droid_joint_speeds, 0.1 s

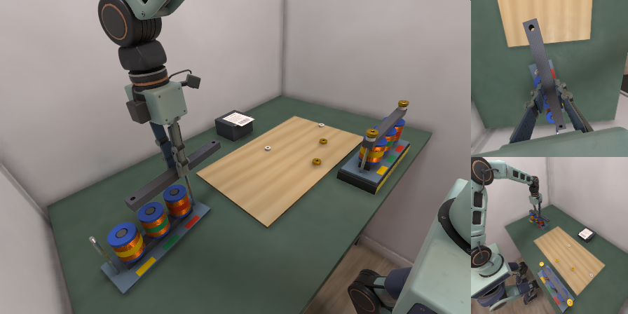R joints -27 34 -3 85 2 61 104, 532 227 986, 0 0 -100, -99 -17 0, 26. Torso joints 348. Base. Camera 130 384 1276, 64 -52 -57, -68 -73 -9

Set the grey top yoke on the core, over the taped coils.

[-0.27, 0.24, 0.05, -0.44, 0.02, 0.20, 0.29, 0.89, 0.000, 0.000, 0.000, 0.00]
